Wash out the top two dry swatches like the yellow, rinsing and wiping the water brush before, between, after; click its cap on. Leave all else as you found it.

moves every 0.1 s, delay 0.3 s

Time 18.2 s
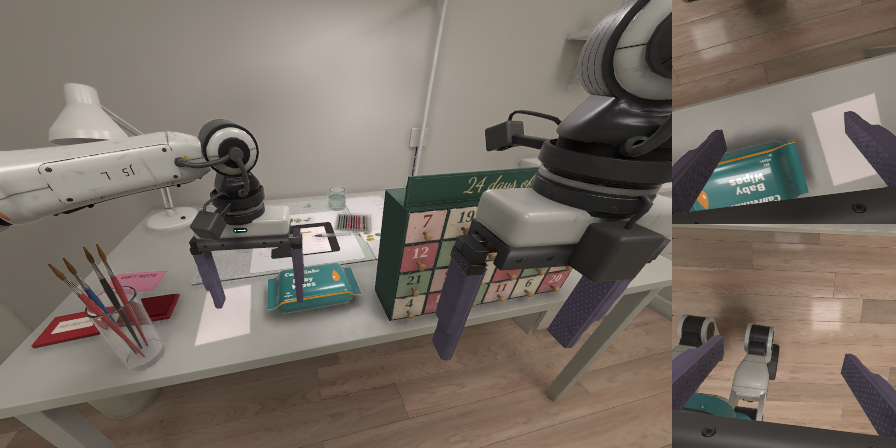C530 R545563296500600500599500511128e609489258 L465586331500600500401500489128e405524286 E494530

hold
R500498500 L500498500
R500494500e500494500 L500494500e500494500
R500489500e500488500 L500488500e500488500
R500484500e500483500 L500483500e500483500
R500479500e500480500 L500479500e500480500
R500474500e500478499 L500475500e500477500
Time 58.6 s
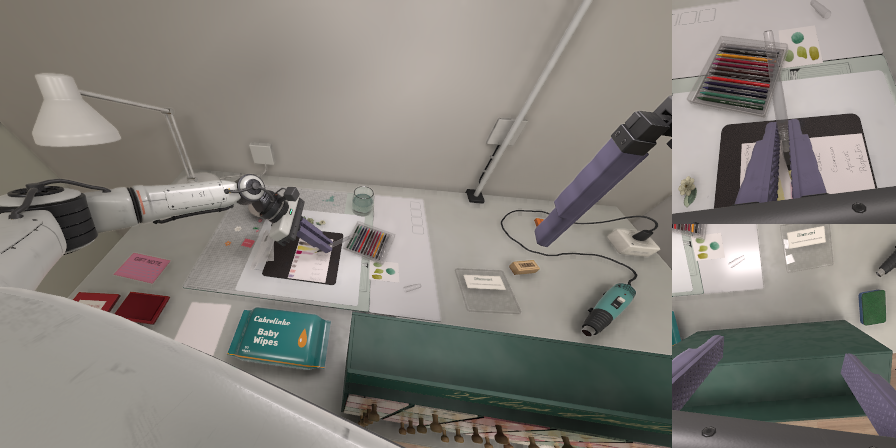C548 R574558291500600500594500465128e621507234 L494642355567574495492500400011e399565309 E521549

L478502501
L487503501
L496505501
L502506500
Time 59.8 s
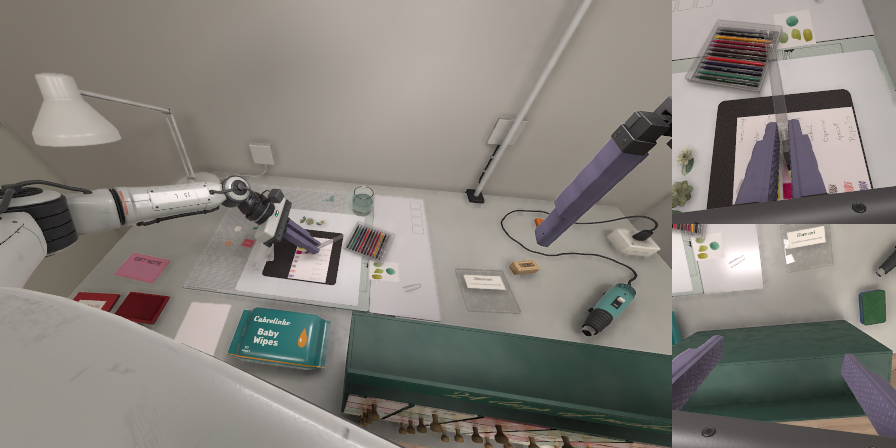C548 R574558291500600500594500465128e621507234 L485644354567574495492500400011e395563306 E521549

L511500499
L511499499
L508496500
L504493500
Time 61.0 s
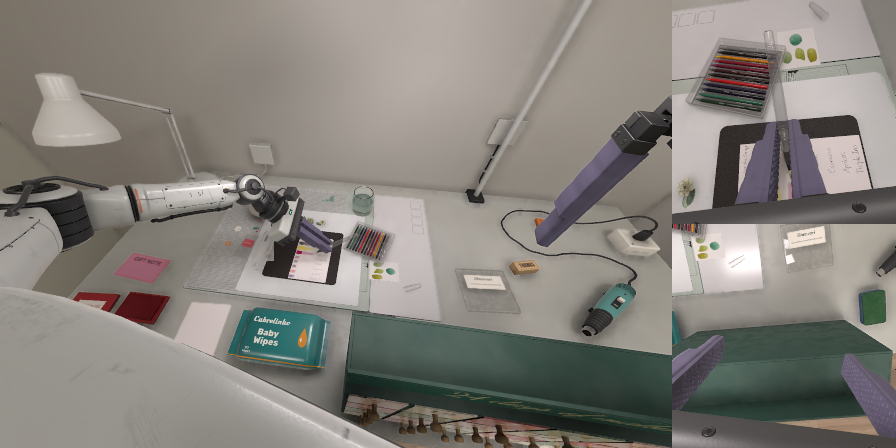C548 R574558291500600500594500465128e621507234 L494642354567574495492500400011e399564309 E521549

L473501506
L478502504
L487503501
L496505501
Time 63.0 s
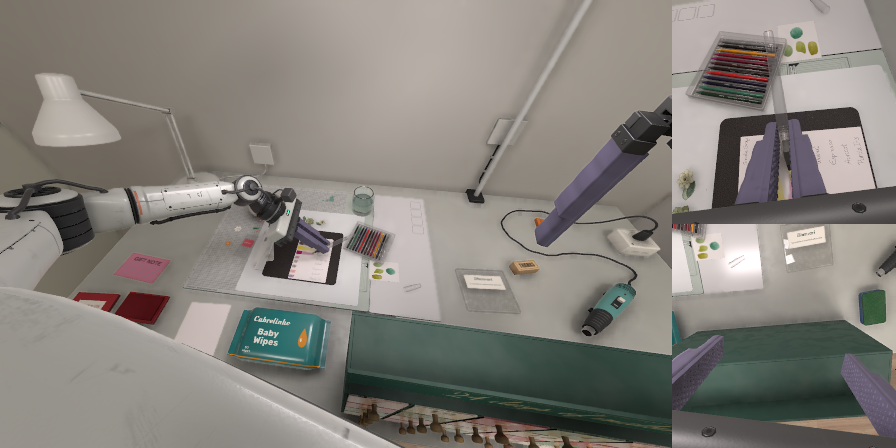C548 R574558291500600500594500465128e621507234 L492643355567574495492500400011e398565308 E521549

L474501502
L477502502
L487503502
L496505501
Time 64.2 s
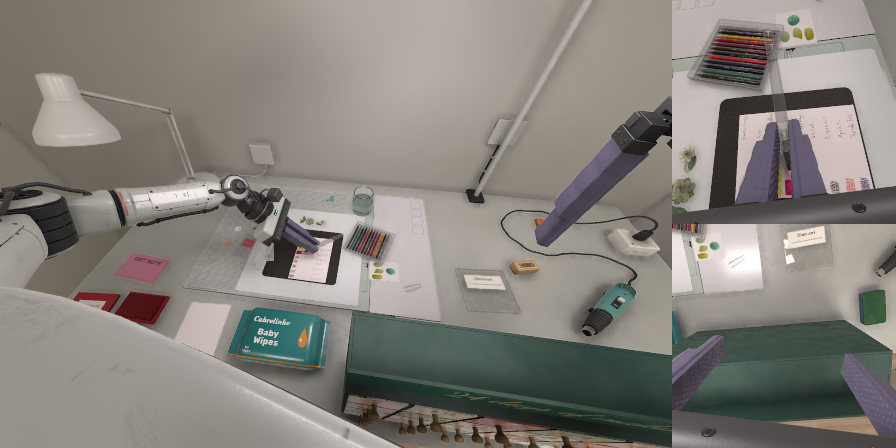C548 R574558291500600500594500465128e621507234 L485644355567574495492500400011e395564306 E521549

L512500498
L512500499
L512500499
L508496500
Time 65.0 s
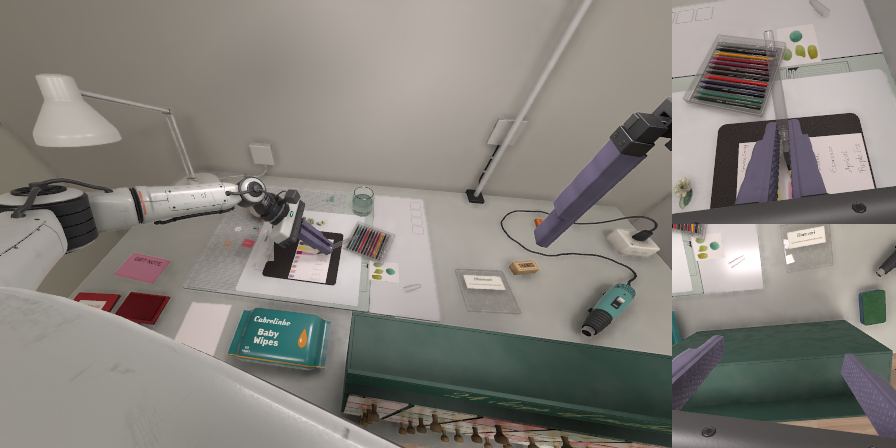C548 R574558291500600500594500465128e621507234 L494644354567574495492500400011e400565309 E521549

L518476522500495496500
L522477531500492494500
L524479537501491493500
L524481538501491494500
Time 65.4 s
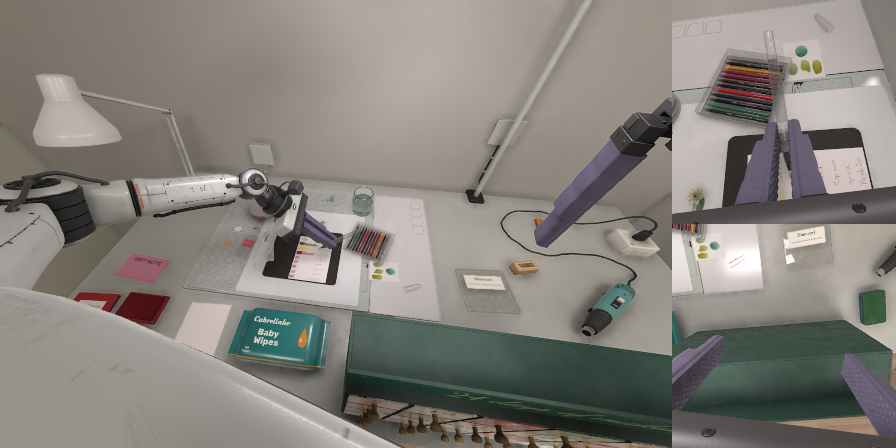C548 R574558291500600500594500465128e621507234 L498637356568573497494501400011e400562310 E521549

L524481539501490494500
L524481539502490493500
L524481538502490493500
L523483538501490493500
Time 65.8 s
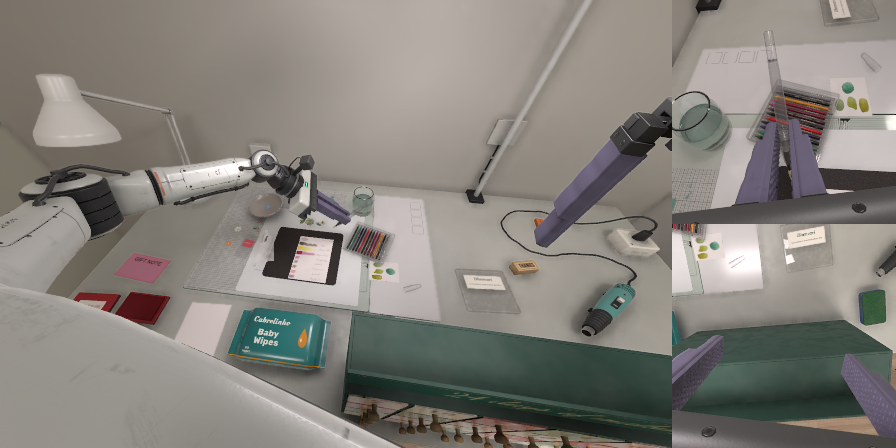C548 R574558291500600500594500465128e621507234 L508627371574567506507501400011e408563315 E521549

L524485539501490493500
L524492538502490493500
L523498534502491494500
L517503524501493496500
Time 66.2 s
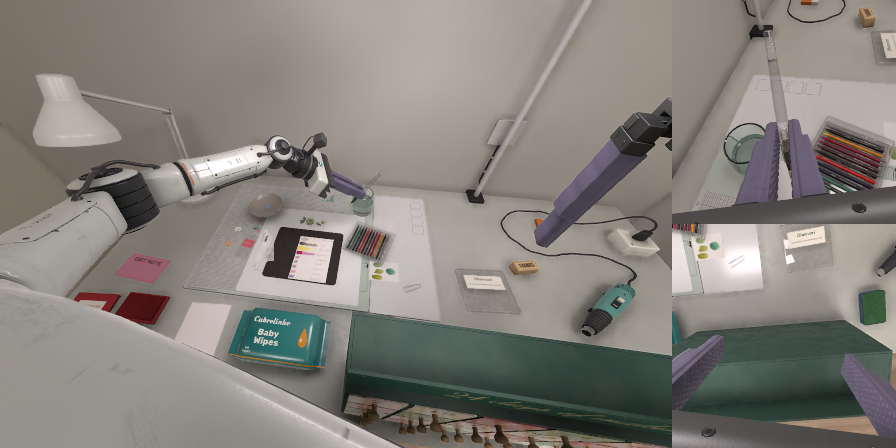C548 R574558291500600500594500465128e621507234 L518619389579558518522501402011e419565319 E521549

L510503515501495497500
L504502508
hold
hold
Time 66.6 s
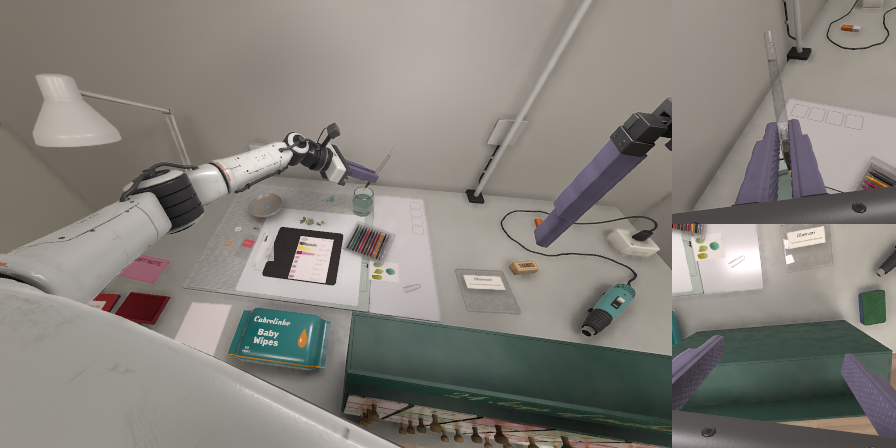C548 R574558291500600500594500465128e621507234 L528617403581551529534500406011e434567321 E521549

hold
L498506499
L496512498
L495517498500499500500
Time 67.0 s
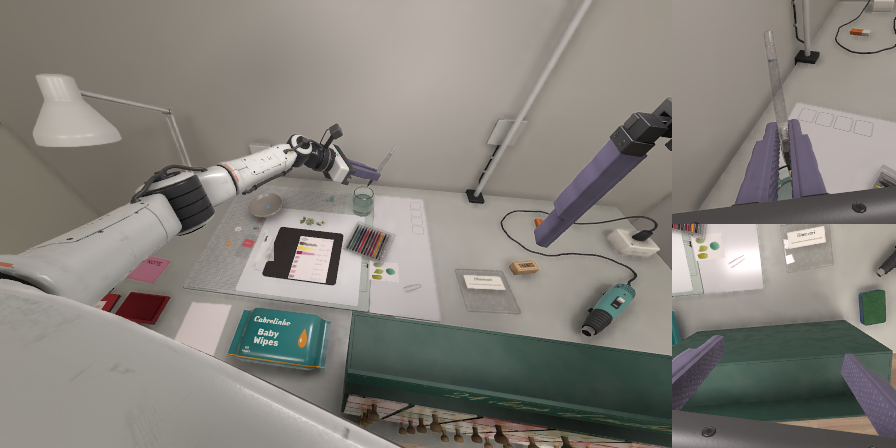C548 R574558291500600500594500465128e621507234 L529618405581550531536500407011e437568321 E521549

L493520498
L493522497
L493521497
L494518497
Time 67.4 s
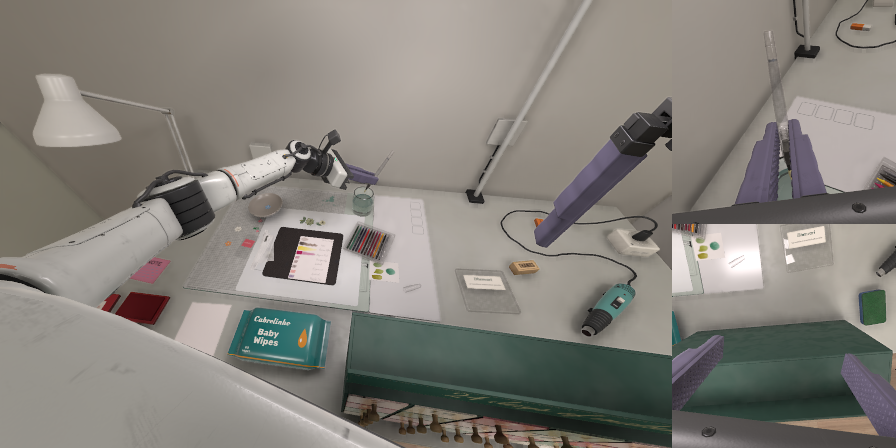C548 R574558291500600500594500465128e621507234 L527622404581550532536500407011e437570320 E521549

L496512498501501501500
L498506499510506504500
L499502501516510506500
L500500500502502502500
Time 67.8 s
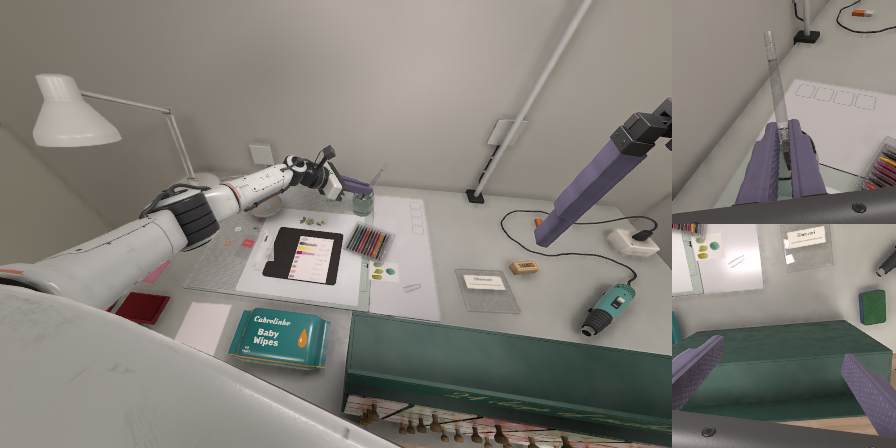C548 R574558291500600500594500465128e621507234 L524631403581550532537500407011e438574318 E521549

L500500500485491495500
L499500501478486492500
L500500500480487492500
L500499500497498498500
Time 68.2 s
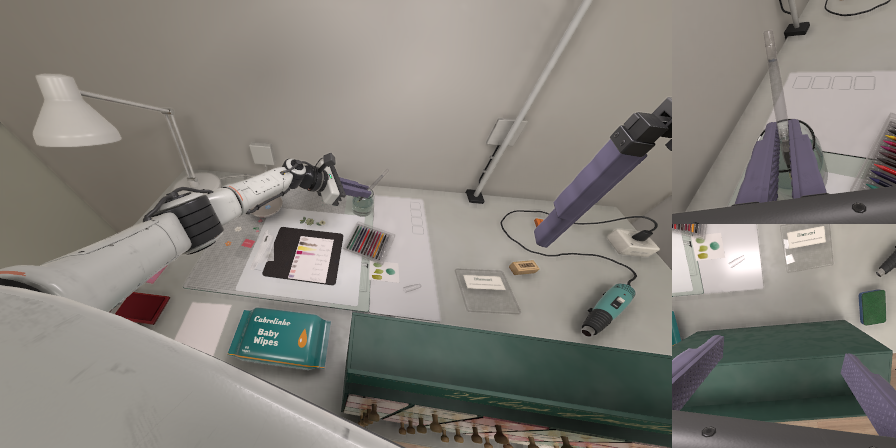C548 R574558291500600500594500465128e621507234 L524633403581550531530511405011e439575317 E521549

L500500500515509506500
L500500500522514509500
L500500500520513507500
L500500500503502501500
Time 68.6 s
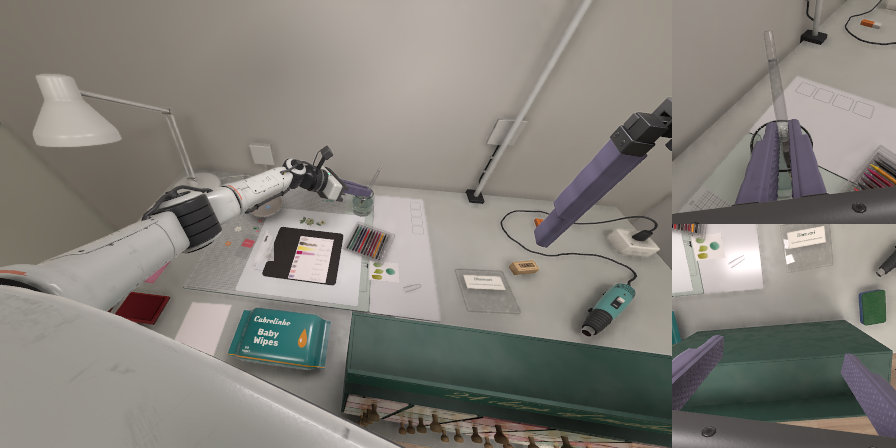C548 R574558291500600500594500465128e621507234 L524633403581550532542488410011e439575317 E521549

L500500500486491495500
L500499500478486492500
L500500500480487492500
L500500501497498498500
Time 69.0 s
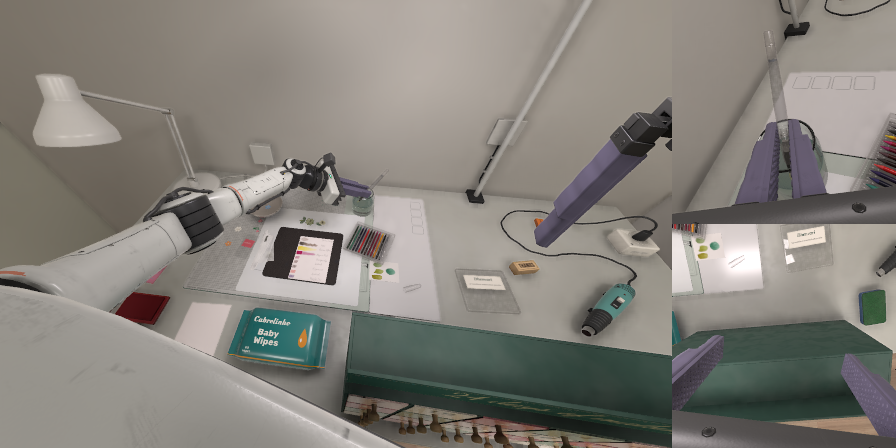C548 R574558291500600500594500465128e621507234 L524633403581550531530511405011e439575317 E521549

L500501500514509505500
L500500500522514509500
L500500499520513508500
L500499500503502501500
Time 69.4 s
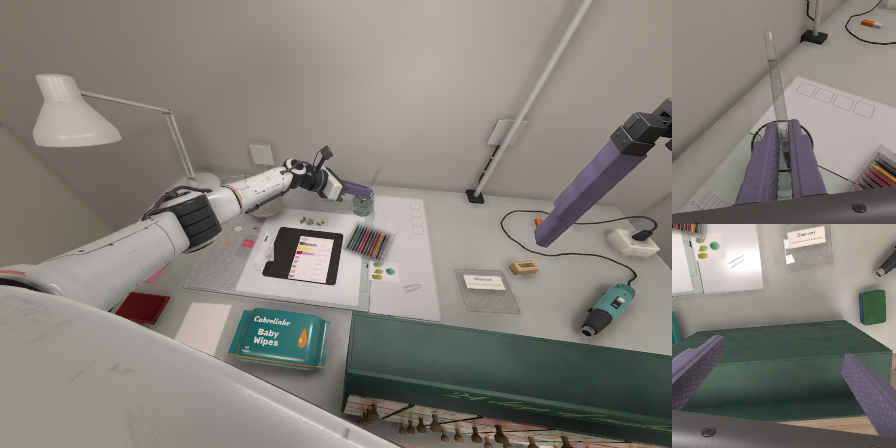C548 R574558291500600500594500465128e621507234 L524633403581550532542489410011e439575317 E521549

L500500500486491494500
L500500500478486492500
L500500500480487493500
L500499501497498499500
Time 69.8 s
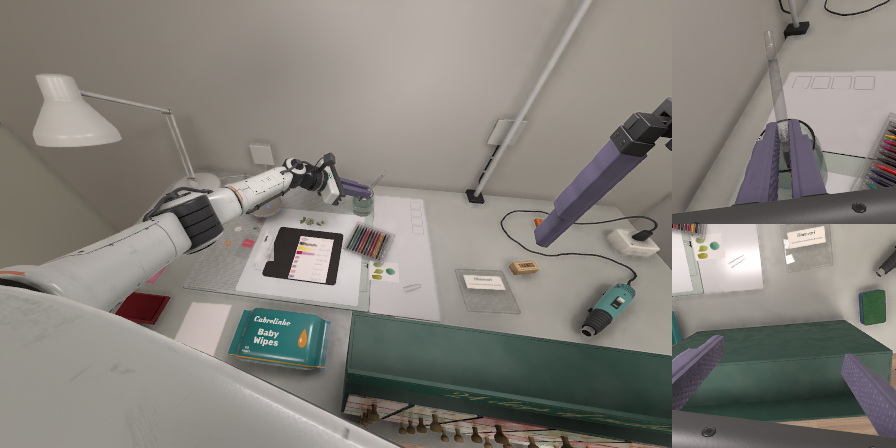C548 R574558291500600500594500465128e621507234 L524633403581550531530511405011e439575317 E521549

L500499500513508505500
L503492500512508504500
L505484502
L507474503
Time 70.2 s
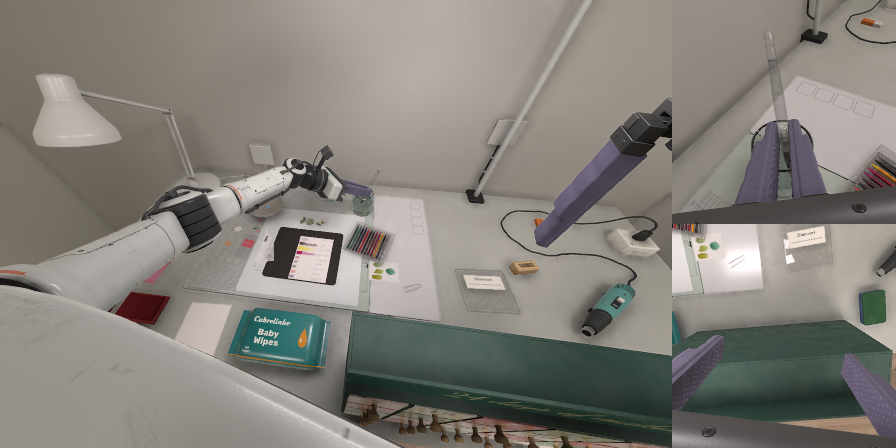C548 R574558291500600500594500465128e621507234 L524633403580550532542489410011e439575318 E521549

L508469502e489482509
L500470497500502502500e483481509
L489477490500505504500
L475489481499508505500
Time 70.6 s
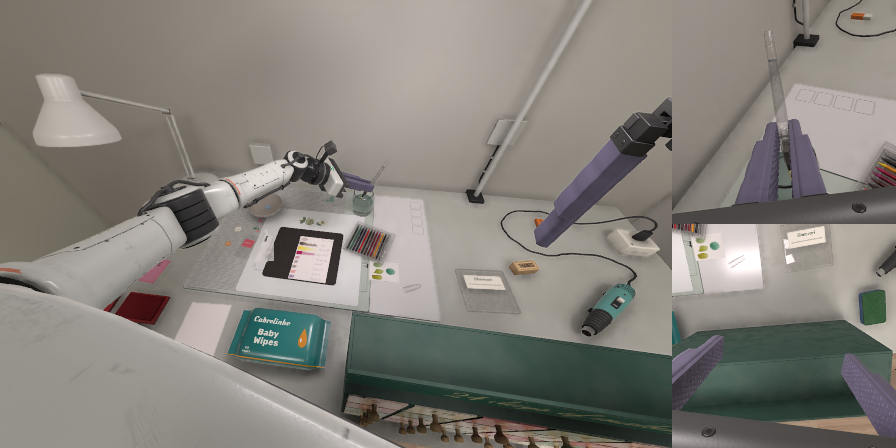C548 R574558291500600500594500465128e621507234 L526626404581550531536500407011e437572319 E521549

L463501474499509506500
L458510472499509506500
L459516472499508505500
L459518473499507504500
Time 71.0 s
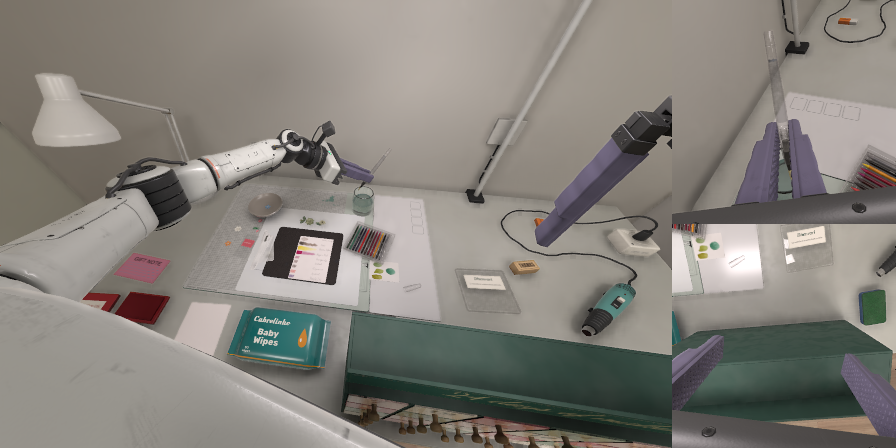C548 R574558291500600500594500465128e621507234 L521616400580555526530501405011e427565321 E521549

L458518473499507504500
L458517474499507504500
L459517474498507505500
L459518473498507505500
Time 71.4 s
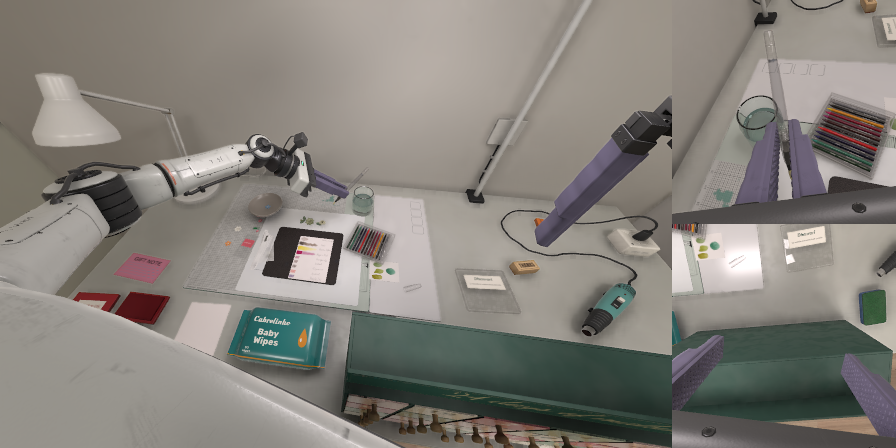C548 R574558291500600500594500465128e621507234 L503622387577561516519502402011e410564315 E521549

L459518473499507505500
L458517473499507504500
L458517473499507504500
L460517474499507505500
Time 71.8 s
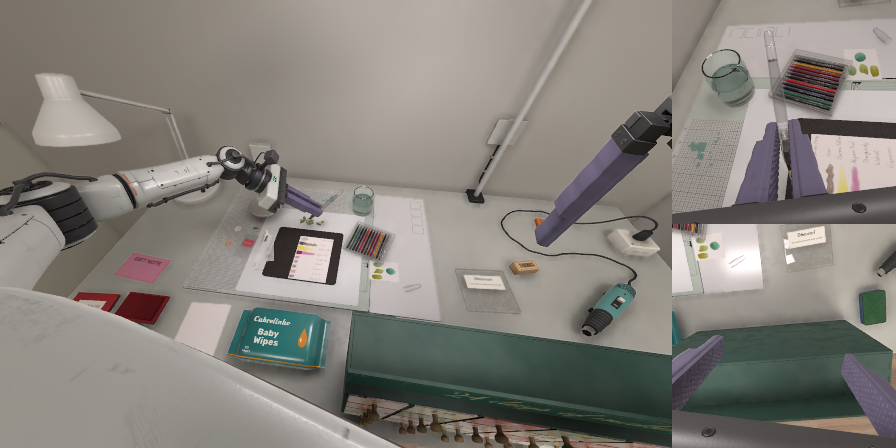C548 R574558291500600500594500465128e621507234 L484630375574567507508502400011e397563308 E521549

L463516476499507505500
L471513481499505503500
L481508488499503502500
L491503495
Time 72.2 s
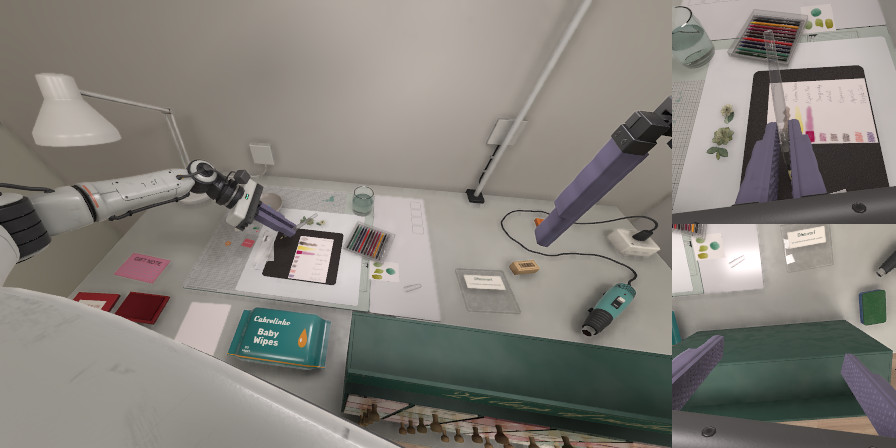C548 R574558291500600500594500465128e621507234 L466638363569572499498501400011e388561301 E521549

L497501499
hold
hold
L503504498
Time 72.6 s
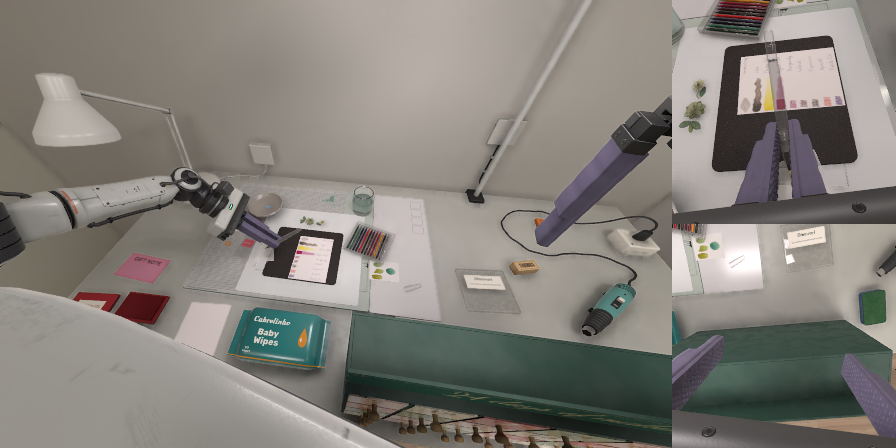C548 R574558291500600500594500465128e621507234 L457641357567574495493500400011e385560298 E521549

L505507497e502499502
L506508496
L506505496
L507503495
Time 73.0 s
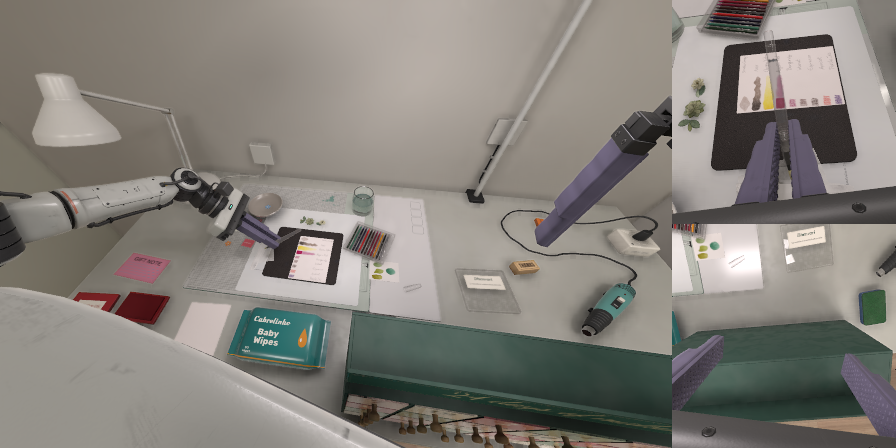C548 R574558291500600500594500465128e621507234 L457642357567574495493500400011e385560298 E521549

L507500495
L507499494
L507499494
L507496494
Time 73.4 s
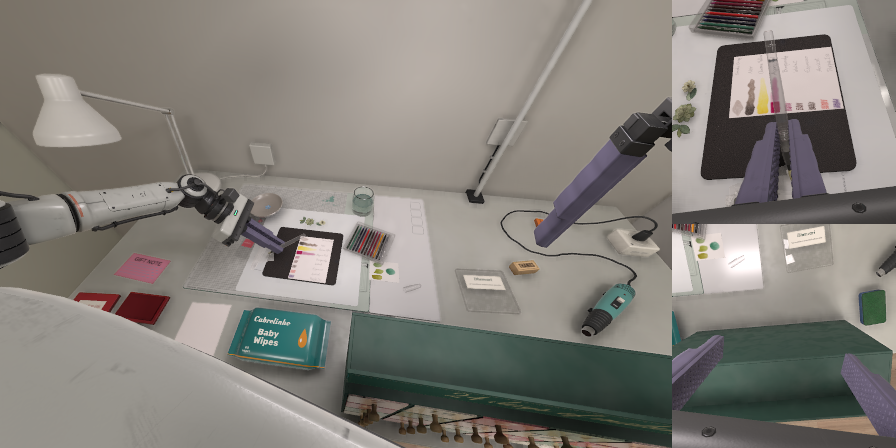C548 R574558291500600500594500465128e621507234 L460645355567574495493500400011e385560298 E521549

L504493495
L493493500
L484496504
L484501505
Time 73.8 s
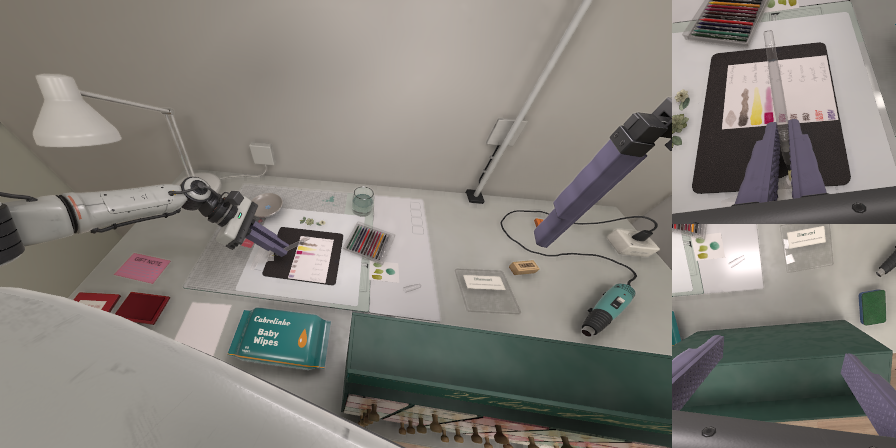C548 R574558291500600500594500465128e621507234 L463644352567574495493500400011e385560298 E521549

L489505503
L497507500
L504507497
L508504496
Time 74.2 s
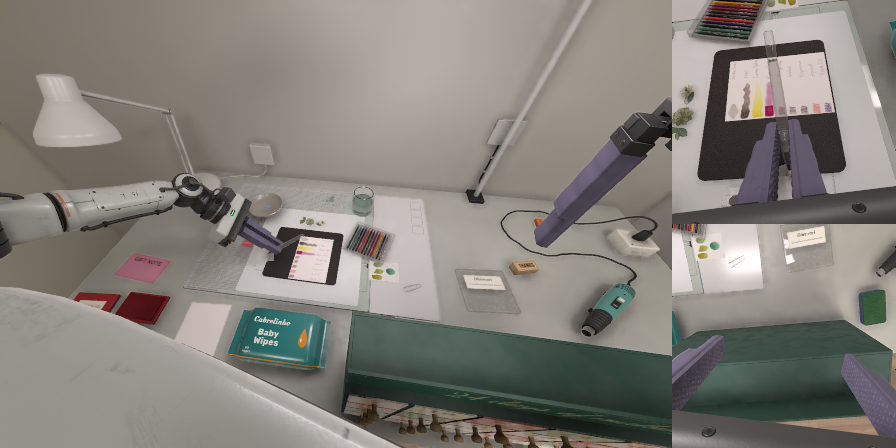C548 R574558291500600500594500465128e621507234 L458642353567574495493500400011e383558296 E521549

L509500496
L508499496
L508499496
L509498496
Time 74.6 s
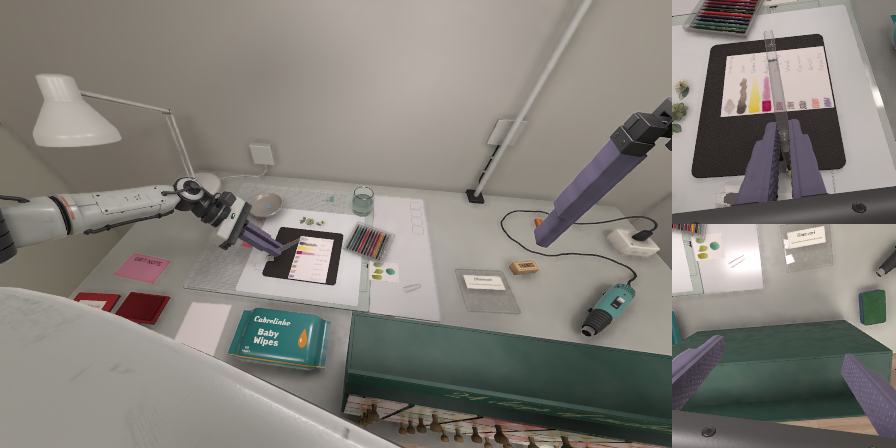C548 R574558291500600500594500465128e621507234 L459645352567574495493500400011e384560297 E521549

L509497496
L510495498
L514492500
L526495503
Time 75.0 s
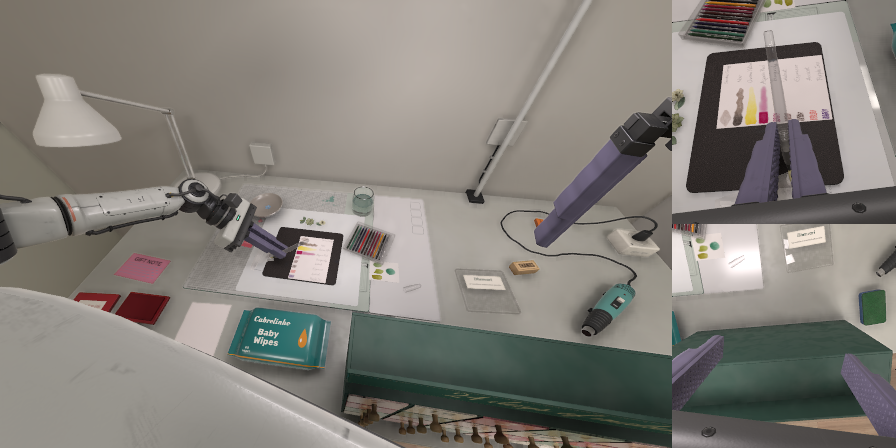C548 R574558291500600500594500465128e621507234 L463644350567574495493500400011e384559297 E521549

L535499506
L531501506
L520501504
L509500501
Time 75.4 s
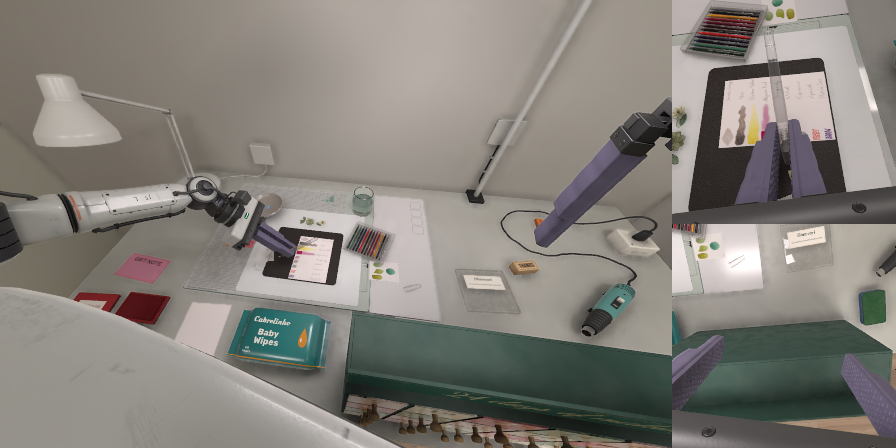C548 R574558291500600500594500465128e621507234 L470642351567574495493500400011e386560299 E521549

hold
L500500500
hold
hold
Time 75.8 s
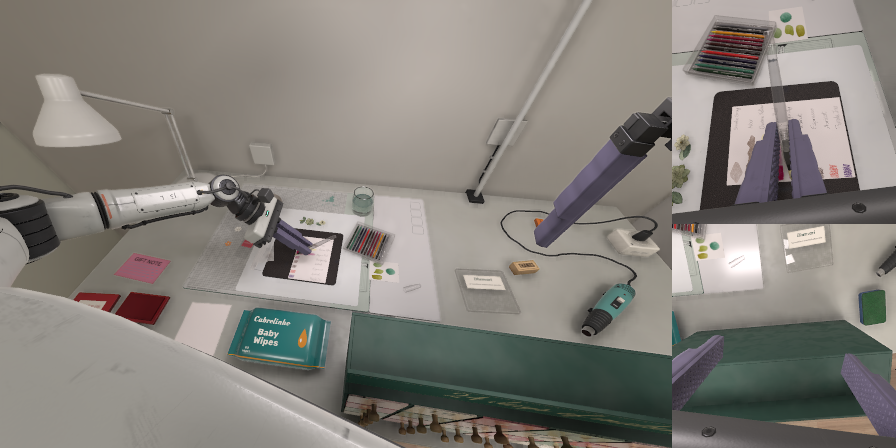C548 R574558291500600500594500465128e621507234 L480642352567574495493500400011e391563303 E521549

L501501501
L501502501501501500500
L501504500
L501505499
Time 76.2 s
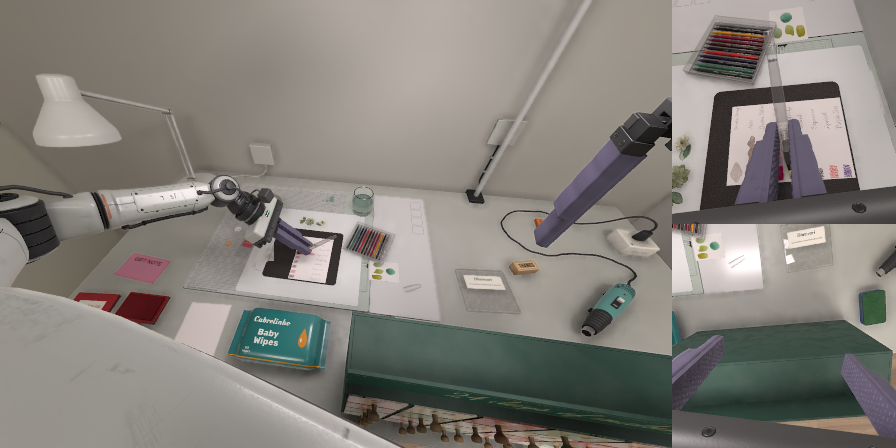C548 R574558291500600500594500465128e621507234 L480642352567574495493500400011e391563303 E521549

L502504499
L503502500
L506501499
L508499499
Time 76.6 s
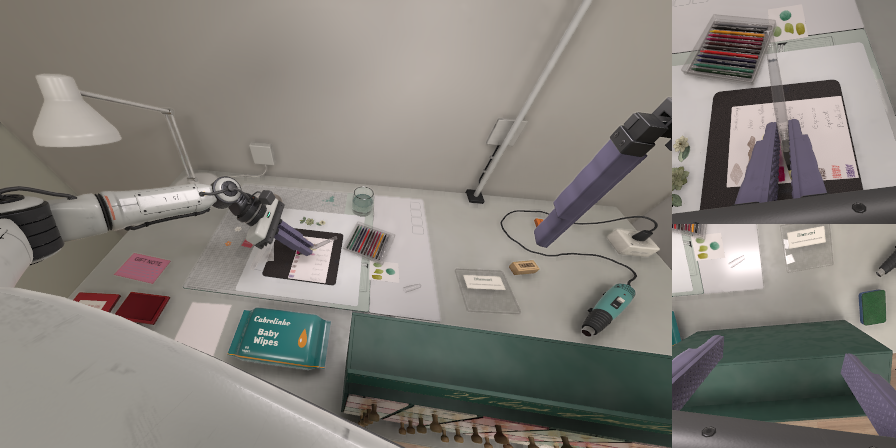C548 R574558291500600500594500465128e621507234 L480644352567574495492501400011e391564303 E521549

L504496498
L498494497
L493496497
L491499498
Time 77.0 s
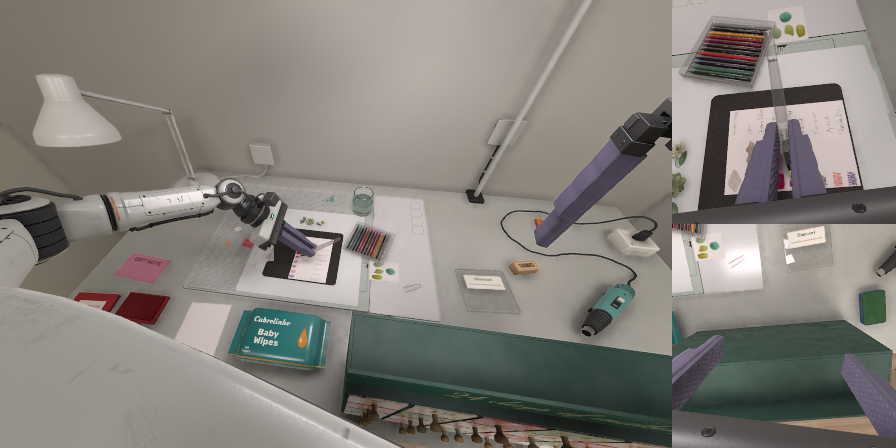C548 R574558291500600500594500465128e621507234 L483644352567574495492500400011e393564304 E521549

L494503499
L498505500
L502504500
L504502499
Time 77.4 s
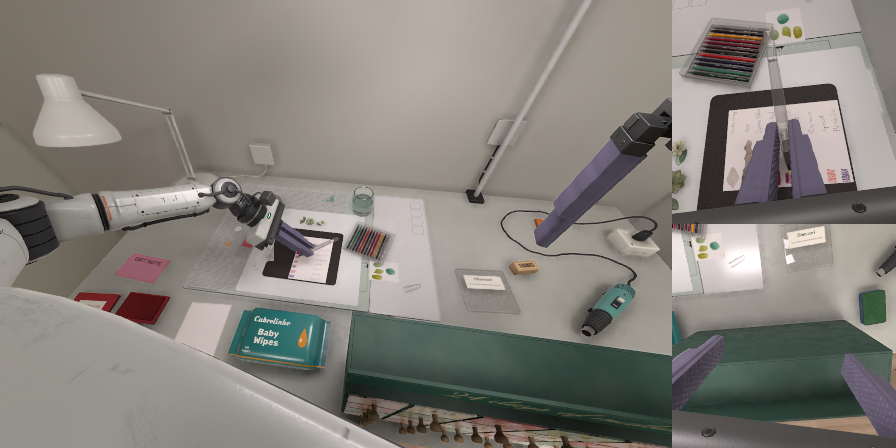C548 R574558291500600500594500465128e621507234 L481643351567574495492501400011e390563302 E521549

L506501499
L508499499
L505496500
L499494502
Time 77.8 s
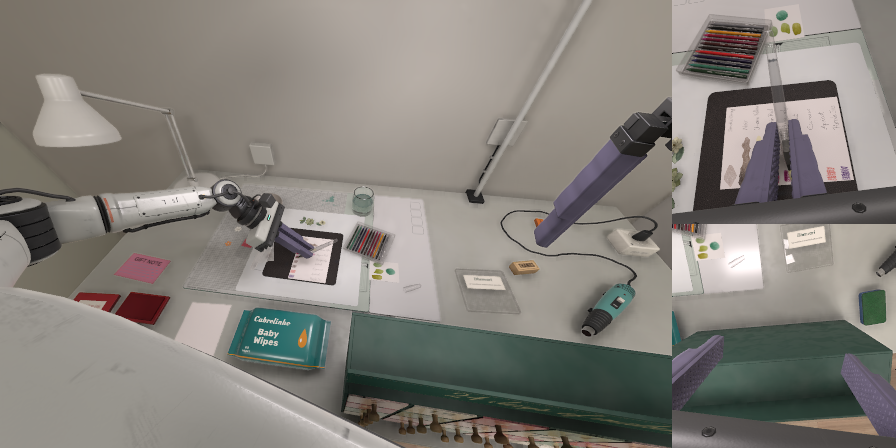C548 R574558291500600500594500465128e621507234 L481645351567574495492500400011e391564302 E521549

L493496503
L491500503
L494503501
L499504500
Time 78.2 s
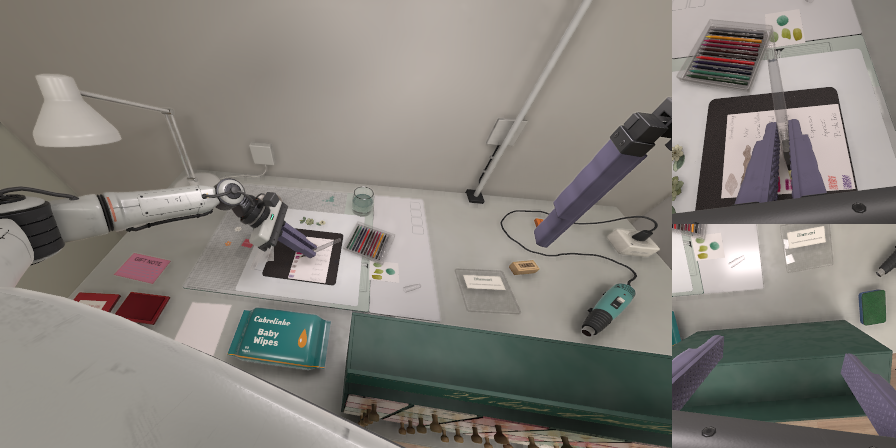C548 R574558291500600500594500465128e621507234 L482643351566575495492501400011e391564303 E521549

L502504500
L504503500
L506501499
L508499499
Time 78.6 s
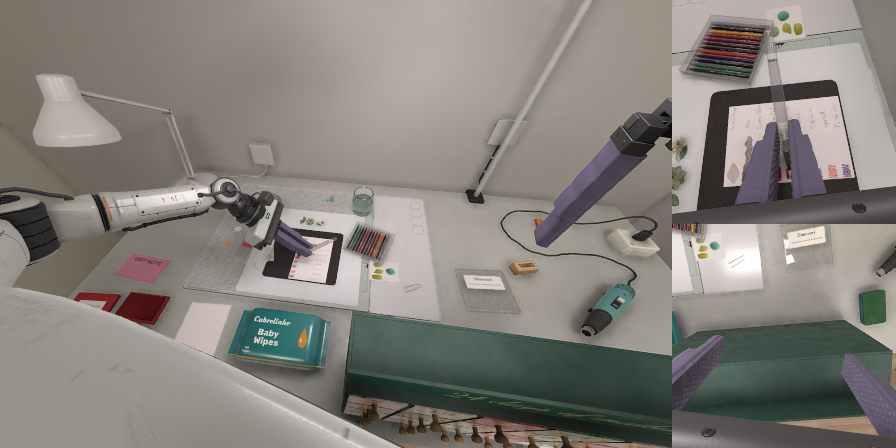C548 R574558291500600500594500465128e621507234 L480644352567574495492501400011e391564302 E521549

L504496499
L499494500
L494496501
L493500501
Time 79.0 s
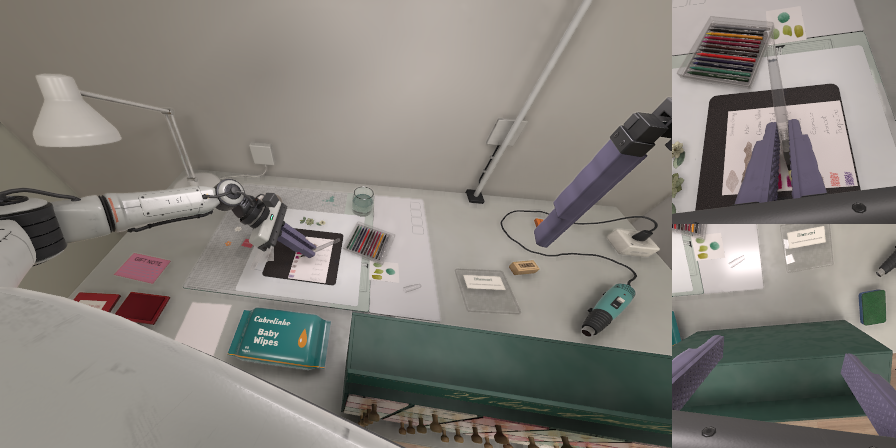C548 R574558291500600500594500465128e621507234 L483644351567574495492501400011e392564303 E521549

L496504500
L502506500e503500503
L507504499
L509501499
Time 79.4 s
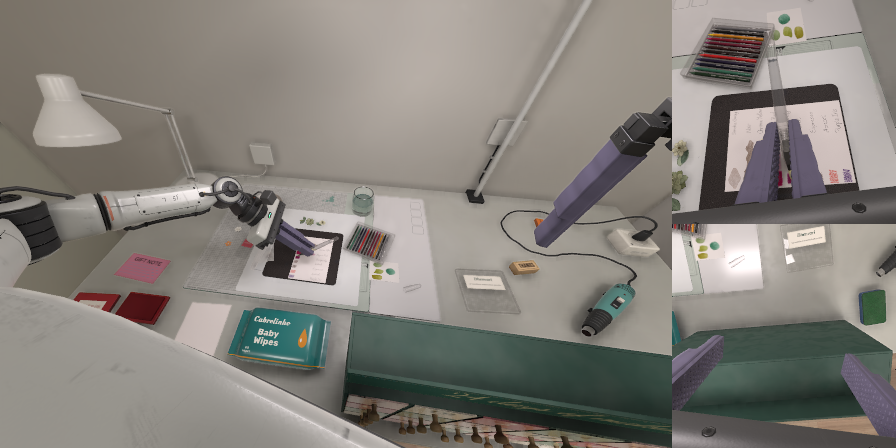C548 R574558291500600500594500465128e621507234 L481643352567574495492501400011e391563303 E521549

L508500499
L507500499
L509500499
L510499499
